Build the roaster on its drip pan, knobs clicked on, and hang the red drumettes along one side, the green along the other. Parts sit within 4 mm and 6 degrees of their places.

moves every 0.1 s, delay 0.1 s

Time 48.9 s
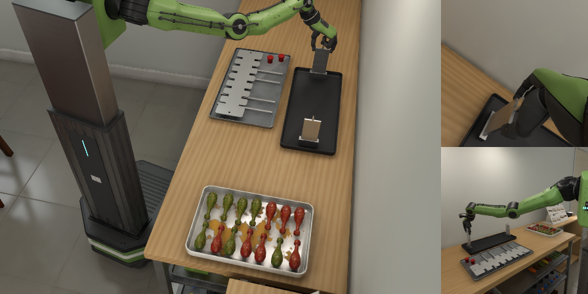C549 R593766614500600496598499478034t516512624i516577626m506545563r490543556e503720585

R500509501501500500500
R500508501
R500508501501500499500
R500508501t501514499i501486498
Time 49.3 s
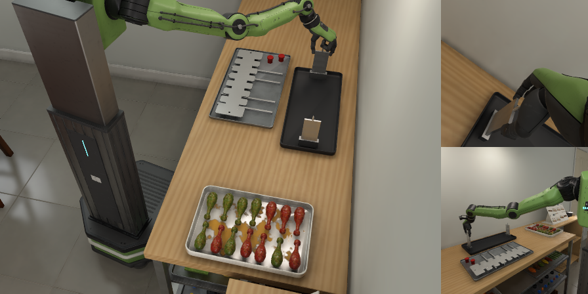C549 R593770615500600497598499478034t516512624i516577626m506545563r490543556e503721585

R500505501t500505500i500495500
Rt500499500i500501500
Rt500498500i500502500
Rt500497500i500503500
Rt500496500i500504500
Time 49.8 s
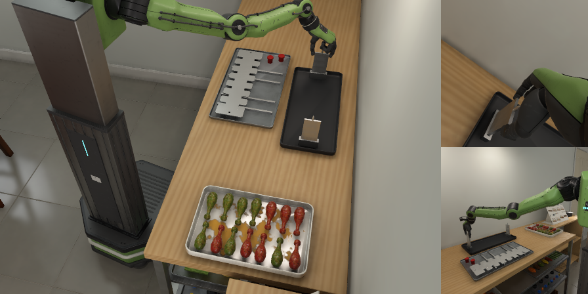C549 R593772615501600498598498478038t516510624i515580626m506545563r490543556e503721585

Rt500492500i500510500m500499505r500498504
R499500500t500494500m500498507r500499505
Rm500498507r500499505
Rt499500500m500500506r500499506
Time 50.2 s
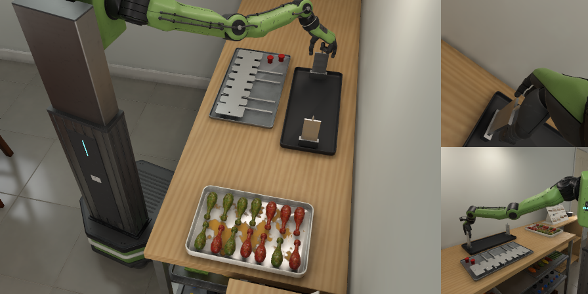C549 R593772615501600498598498478049t516503625i515589626m506544568r490542560e502721585

Rm500500504
Rm500500503r500499504
hold
hold
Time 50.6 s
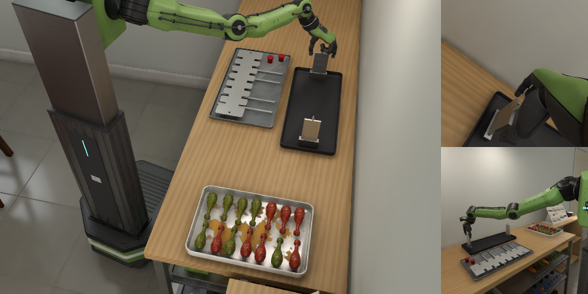C549 R593772615501600498598498478049t515503625i515590626m506543574r490540566e502722585

hold
R500489500
R500477501499500500500
R497466502499501499500
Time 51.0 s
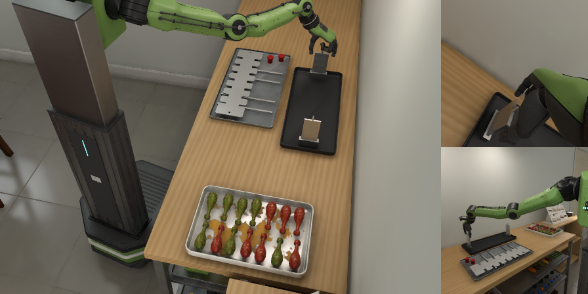C549 R593767615501600497598498478049t515503625i515590626m506543574r490540566e503721585

R490465503499502498500t500495500i500505500
R477480507498503495500t500487499i500513499
R462499510498502494500t500486498i500514498
R448511510499502494500
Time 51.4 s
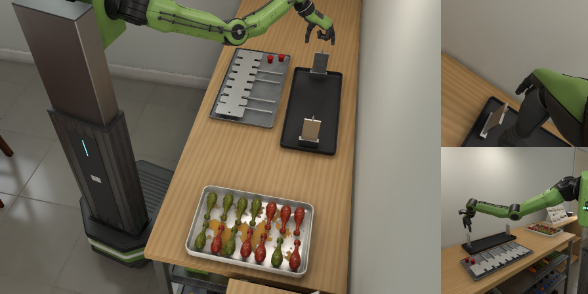C549 R586758617506600495597493475062t515494624i515600625m506543574r490540566e502724581

R441514507500501494500
R437518503501500495500
R436521498
R435523494502500499500
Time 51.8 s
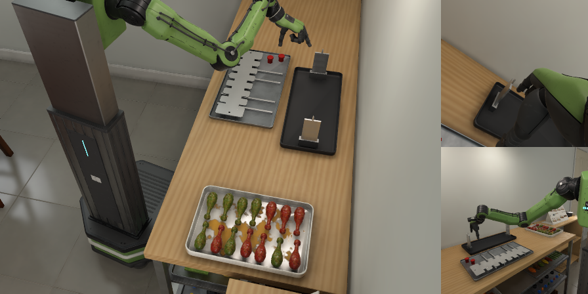C549 R558765618515599495595484474070t515488623i515604624m506543574r490540566e493742563

R436523491503500500500
R437522488503499502500
R438521485504499503500
R441520483504500503500
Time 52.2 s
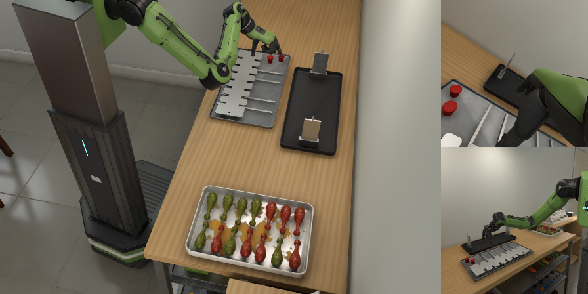C549 R532774613515599501596485475070t515488623i515604624m506543574r490540566e485748548

R446518482504500504500
R458514485503500504500
R471510489502500504500
R484506495
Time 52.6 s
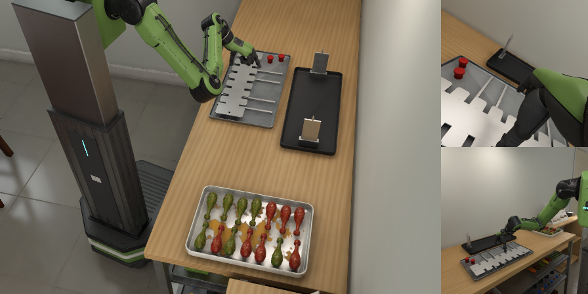C549 R513780606511599505596491474070t515488623i515604624m506543574r490540566e478750538

hold
hold
hold
hold
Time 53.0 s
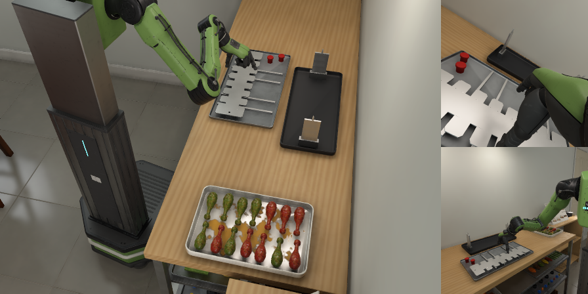C549 R512780606510599505596492474070t515488623i515604624m506543574r490540566e477751537

hold
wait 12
R500511501501499501500
R501522501502499503500
R501530499502499504500
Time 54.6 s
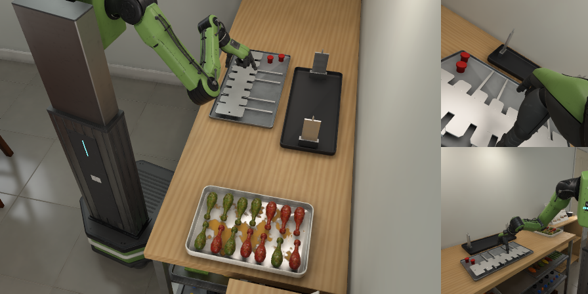C549 R512782606509599506597493475070t515488623i515604624m506543574r490540566e477751537

R500532499502499504500
R500529499502499503500
R500522500501499503500
R500512500
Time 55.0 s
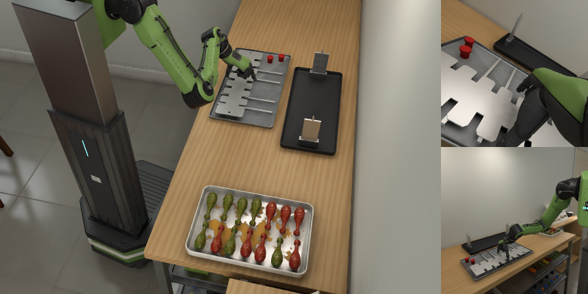C549 R512796606503600509597499476070t515488623i515604624m506543574r490540566e472754534

hold
R500500500
Rt500510502i499496501
Rt500511502i499495501
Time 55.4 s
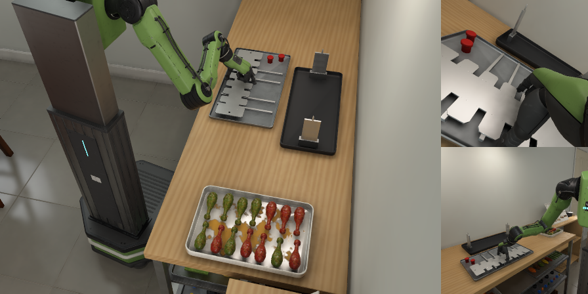C549 R512798606502600509597500477068t515490623i515602625m506543574r490540566e471754535

Rt500510501i500495500
Rt500506500i501503499
Rt500506500
Rt500507500
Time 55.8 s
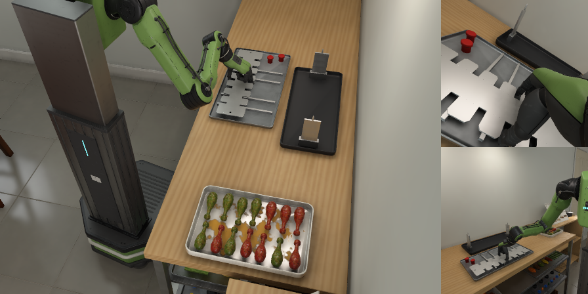C549 R512798606502600509597500476055t515500624i515596626m506543574r490540566e471754535

Rt500507500
Rt500507501
Rt500506501
Rt500505500
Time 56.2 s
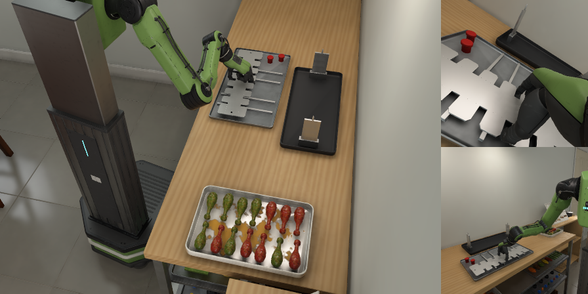C549 R512798606502600509597500477049t515507625i515597626m506543574r490540566e471754535

Rt500503500
Rt500503500
Rt500503500
hold
Rt500503500
Rt500503500
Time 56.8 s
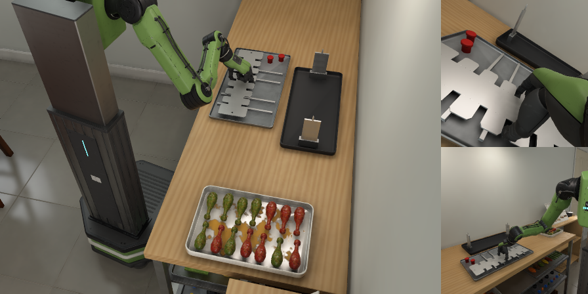C549 R512798606502600509597500477045t515510625i515598626m506543574r490540566e471754535

Rt500503500
hold
Rt500503500
hold
Rt500498500
Rt501504500i500497501r500500499
Rt501511499i500490502m500500497r500500497
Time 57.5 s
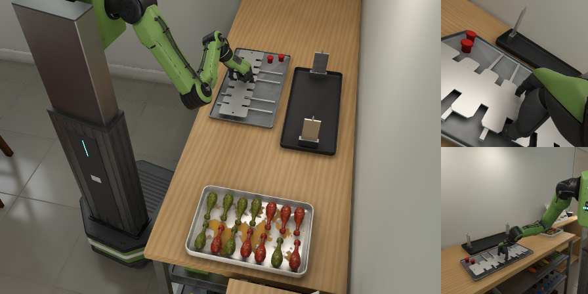C549 R512798606502600509597500477043t515512625i515597626m506543574r490540566e471754535

Rt501517498i500486502
Ri500487501m500500497r500500497
Rt500511498i500490500m500500497r500500497
Rt501510498i501490499m500500497
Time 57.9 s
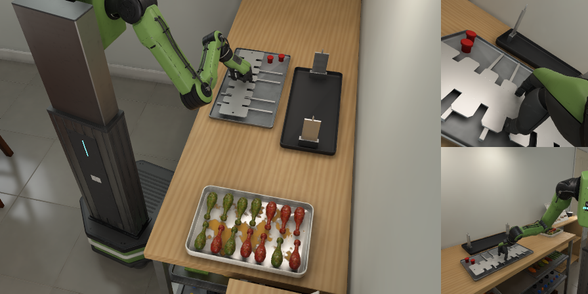C549 R512798606502600509597500477027t515523624i515586628m506543570r490540562e471754535

Rm500500497r500500497
Rt501511498i501490499m500500497
R500498500t500512498i500488499m500500497r500501497
R500489501499501499500m500500497
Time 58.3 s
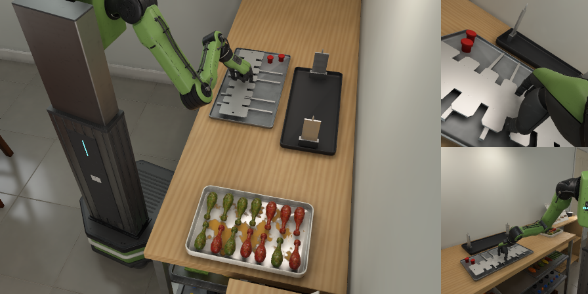C549 R512798606502600509597500476025t516525624i516586627m506543566r490541559e471754535

R500480501497502499500t501513497i501486499r500501498
R500475501495503499500t502515497i501487499m500501498r500501498
R499475500495503499500
R499483500
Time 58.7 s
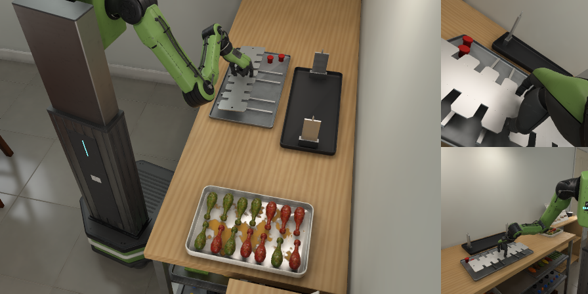C549 R512791606503600504596498473025t515524624i516585626m506544564r490542556e473754538

R500493500
R500498500
hold
R500498502
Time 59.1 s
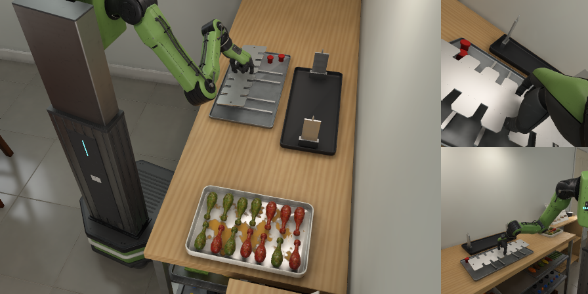C549 R512788606504600502596497472025t516525624i516585626m506544563r490542556e474754539

R506494509499499500500
R514490517499498500500
R523484529499496501500
R529479539499495501500
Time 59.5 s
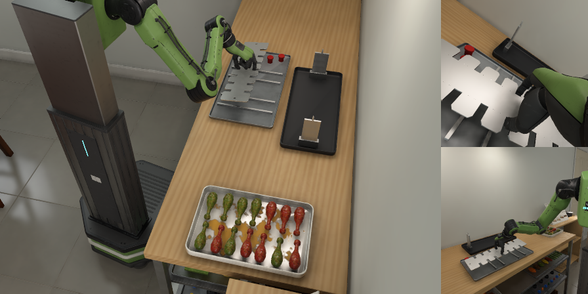C549 R516785611503600501597497475025t516524624i516585626m506544563r490542556e476755544

R533475546500493502500t501515496i501486499m500501499r500501500
R533474549501491503500
R532472552501490503500
R530471553502489503500
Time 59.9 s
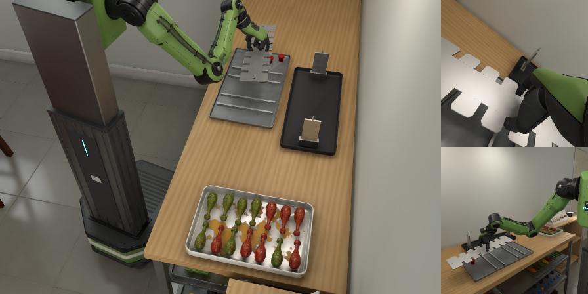C549 R530776631498600501599502485026t516524624i516585626m506545562r490543556e481754566

R527471555502487503500
R524471556503485503500
R520470557503484502500
R516470557503483502500
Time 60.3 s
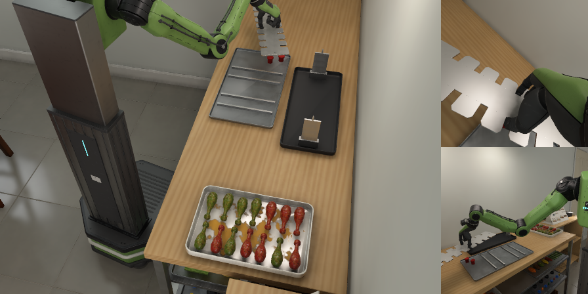C549 R542763658491600503599508509026t516525624i516585626m506545562r490543556e485742596

R511471555503482501500
R507472551503483499500
R503477540503486498500
R501483528502490498500
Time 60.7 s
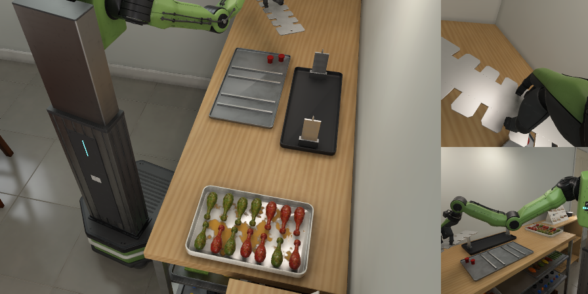C549 R546753677489599504595509530026t516525624i516585626m506545562r490543556e486729610

R500491515501494499500
hold
hold
Rt501516495
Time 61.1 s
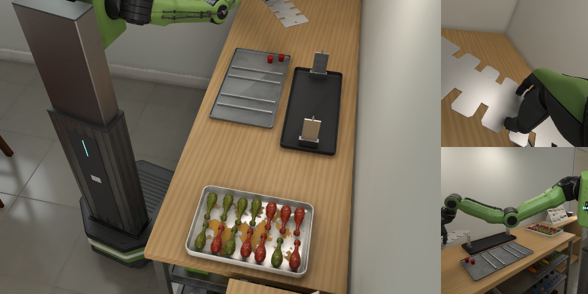C549 R546750683490599504592508537026t516525624i516585626m506545562r490543556e485723616

hold
hold
R499497499
hold
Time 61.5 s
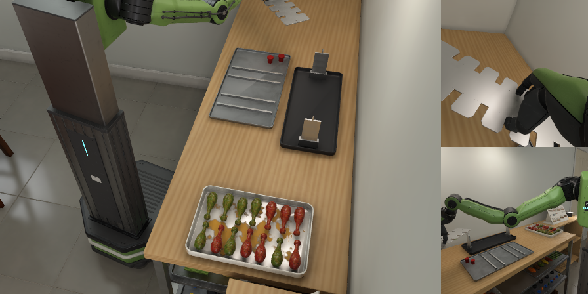C549 R546750683490599504592508537025t515525624i516586626m506545562r490543556e485723616

hold
hold
B500500497
B500500488
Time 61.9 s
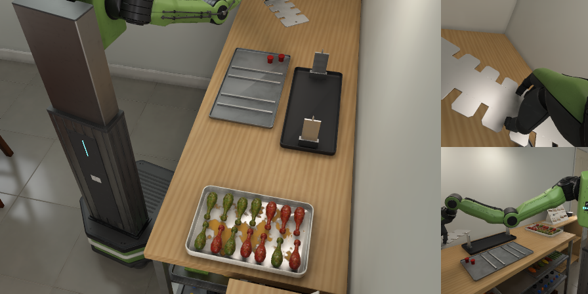C549 R546750683490599504592508537025t515525624i516586626m506545562r490543556e485723616

B500500474
R500498498 B500500460
R501498497 B500500448
B500500439
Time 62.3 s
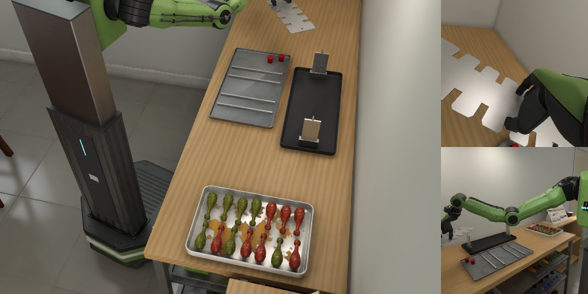C549 R557750664490599505596508527025t515525624i516586626m506545562r490543556e490724604

B500500431
R499497499 B500500427
B500500424
B500500425
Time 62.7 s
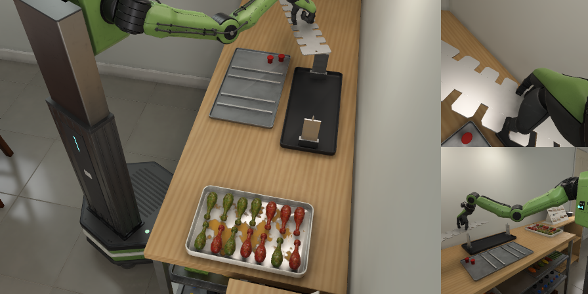C549 R573750629492599506599508509025t515525624i516586626m506545562r490543556e495724586

B500500427
B500500432
B500500440
B500500450
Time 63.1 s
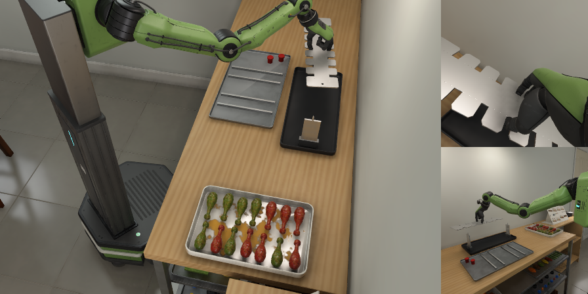C549 R582750583493599508599508485025t515525624i516586626m506545562r490543556e496723556

R499498501 B500500462
B500500475
R499498502 B500500488
R499498502
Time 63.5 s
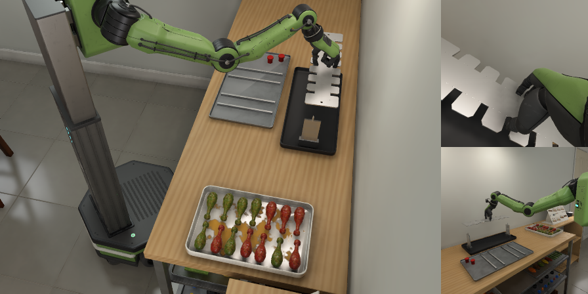C549 R583750567494599509597508477025t515525624i516586626m506545562r490543556e495723547

hold
hold
hold
hold
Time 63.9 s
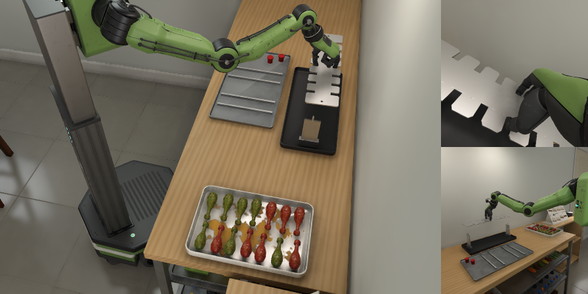C549 R583750567494599509597508477025t515525624i516586626m506545562r490543556e495723547

R497505501500500499500
R495513501
R494519501500501498500
R493520501
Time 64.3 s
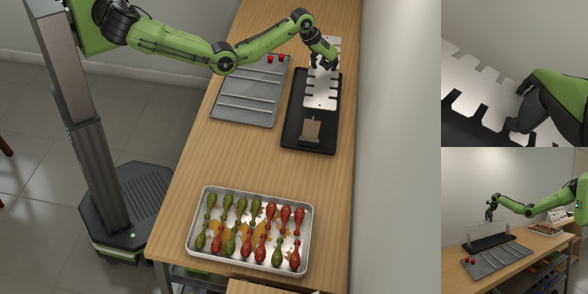C549 R581755567496600509597506477025t515525624i516586626m506545562r490543556e492728546

R492519501
R493516502500500499500
R496509501
R498502500500500499500
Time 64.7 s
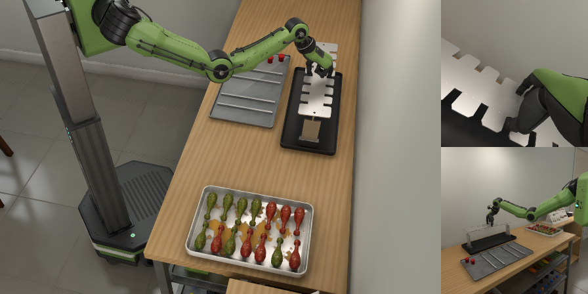C549 R579763568496600509597506477025t515525624i516586626m506545562r490543556e489734545

Rt503516496
hold
hold
hold
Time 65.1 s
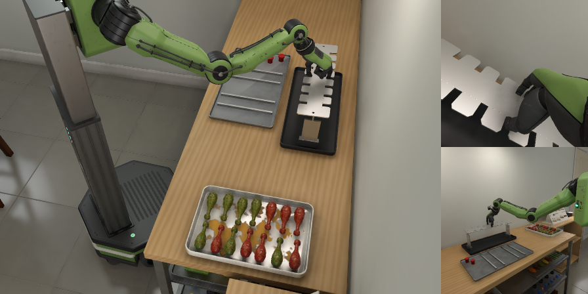C549 R579763568497600509597505477025t517525624i516586626m506545562r490543556e489734545

R500500500
R500503500500500501500
R499505501
R499505501
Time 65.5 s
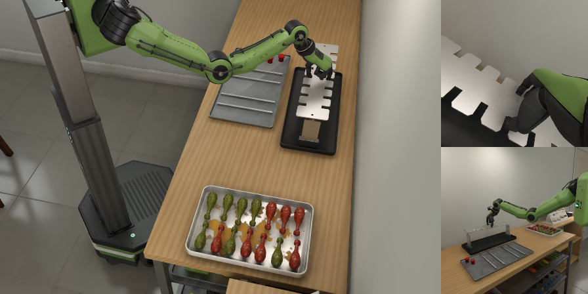C549 R579764568496600509597506476025t517525624i516586626m506545562r490543556e489734545

R499505500
R499505500t500516495
hold
R500502500t500518495i500484499
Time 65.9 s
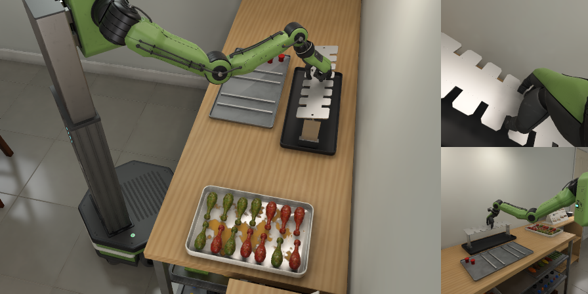C549 R579766568496600509597506477022t517527623i516583626m506545562r490543556e489734545

hold
hold
R500504499
R500507500
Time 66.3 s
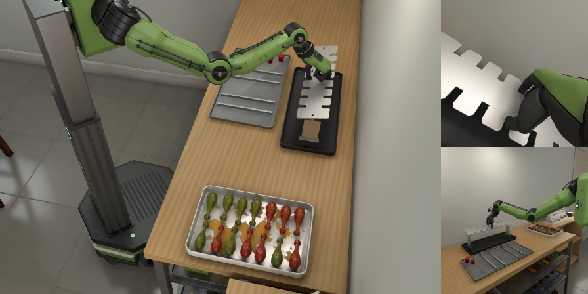C549 R579766568497600509597506477022t516527624i515582626m506545562r490543556e489734545

R500510500
R501509500t501512497i501493500
R500503500t501504499i500499500
Rt501498500i500503500
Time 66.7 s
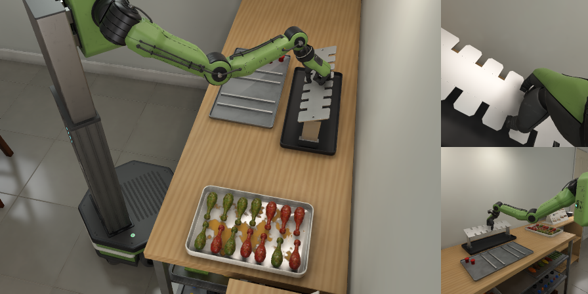C549 R579770568496600509597506477019t515528624i515579626m506545562r490543556e488735545

Rt500497500i499504500
Rt500496500i500504500
R500500500t500496500i500504500
Rt500481501i500511500m500499505r500498504
